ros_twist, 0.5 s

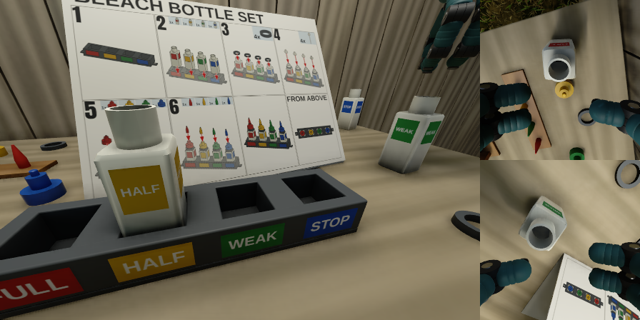R 466 -278 161, -3 3 -100, -83 56 5, 44, tips 0 -31 130, 12 30 131, -12 30 131. L 526 602 187, -3 0 -100, 100 -7 -3, 44, tips 0 31 129, 12 -30 130, -12 -30 130. Base. Head 0 25. Camera 188 0 147, 91 0 -42, 0 -100 0

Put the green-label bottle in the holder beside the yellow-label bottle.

right_twist: {linear: {x: 0.013, y: -0.028, z: 0.000}, angular: {x: 0.00, y: 0.00, z: 0.01}}
right_gripper: {position: 0.044}
right_thumb: {thumb_x: 0.000, thumb_y: 0.000, thumb_z: 0.000}
right_index: {index_x: 0.000, index_y: 0.000, index_z: 0.000}
right_middle: {middle_x: 0.000, middle_y: 0.000, middle_z: 0.000}
left_twist: {linear: {x: 0.000, y: 0.000, z: 0.000}, angular: {x: 0.00, y: 0.00, z: 0.00}}
left_gripper: {position: 0.044}
left_thumb: {thumb_x: 0.000, thumb_y: 0.000, thumb_z: 0.000}
left_index: {index_x: 0.000, index_y: 0.000, index_z: 0.000}
left_middle: {middle_x: 0.000, middle_y: 0.000, middle_z: 0.000}
cmd_vel: {linear: {x: 0.000, y: 0.000}, angular: {z: 0.000}}
head: {pan: 0.00, tilt: 0.00}
